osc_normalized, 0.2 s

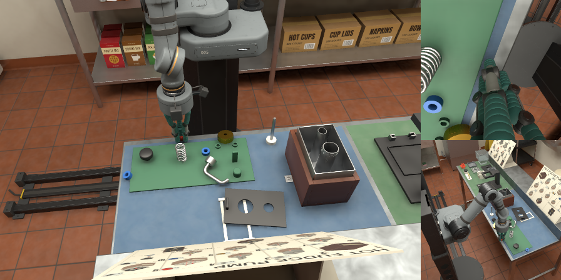R 373 -125 797, 0 0 -100, -48 -88 0, 14. Base. Camera 1081 -63 1571, -66 3 -75, 8 100 -3

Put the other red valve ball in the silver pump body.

[0.010, 0.019, 0.046, 0.000, 0.000, 0.000, 0.86, 0.000, 0.000, 0.000]
